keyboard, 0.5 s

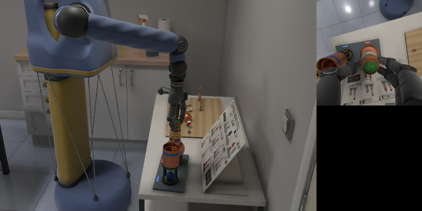R 91 766 1421, 0 100 1, 38 -1 92, 42, tips 0 -32 176, 15 32 178, -15 32 178. Base. Camera 994, 1 43 90, 100 -2 0

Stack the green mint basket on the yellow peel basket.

> f13 x15
